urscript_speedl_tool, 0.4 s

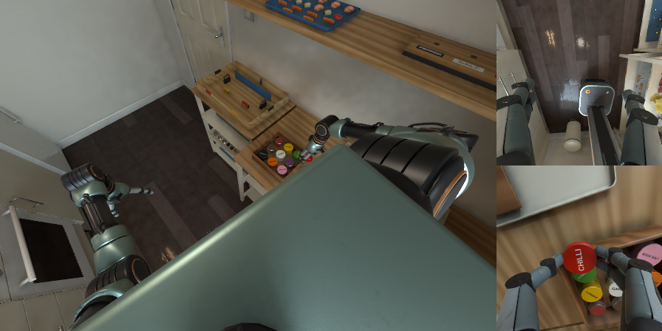R 312 735 447, 0 100 0, -87 -1 -49, 46, tips 0 -32 145, 12 31 146, -12 32 146. L -479 678 196, 0 100 0, 82 0 58, 126, tips 0 75 145, 12 -74 147, -12 -74 147. Base. Camera 1684, 0 88 48, 100 0 0

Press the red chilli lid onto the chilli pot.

speedl(in_tool([0.000, 0.000, 0.000, 0.00, 0.00, 0.00]), a=5) # right
rq_move(191) # right
set_thumb([0.000, 0.000, 0.000]) # right
set_index([0.000, 0.000, 0.000]) # right
set_middle([0.000, 0.000, 0.000]) # right
speedl(in_tool([-0.001, -0.001, 0.000, 0.00, 0.00, 0.00]), a=5) # left
rq_move(0) # left
set_thumb([0.000, 0.000, 0.000]) # left
set_index([0.000, 0.000, 0.000]) # left
set_middle([0.000, 0.000, 0.000]) # left
set_base([0.035, -0.017, 0.374])
